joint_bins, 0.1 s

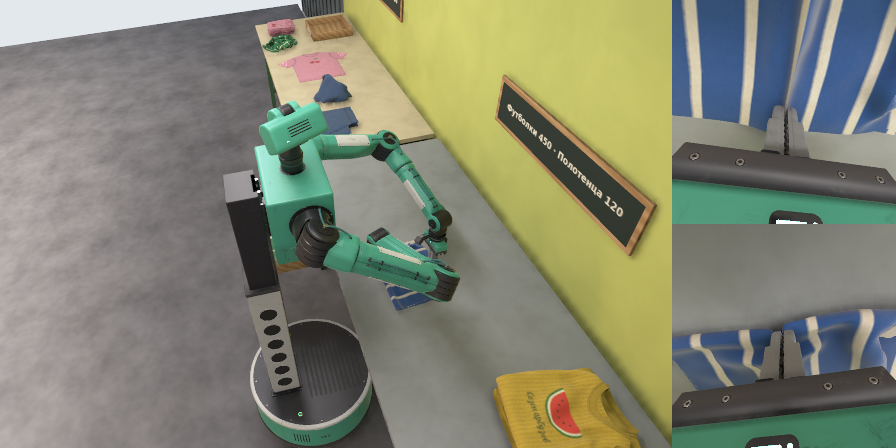R joints 65 18 -114 115 -131 76 103, 352 -10 832, 10 0 -100, -11 99 -1, 2. L joints 76 13 -113 78 86 -63 -106, 564 16 833, -9 -1 -100, -11 99 0, 2. Torso joints 760. Base. Camera -40 -1236 2297, 13 73 -68, 97 -23 -6

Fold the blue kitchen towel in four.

129 128 129 129 129 129 128 2 129 128 129 128 129 126 127 0 128 128 128 128
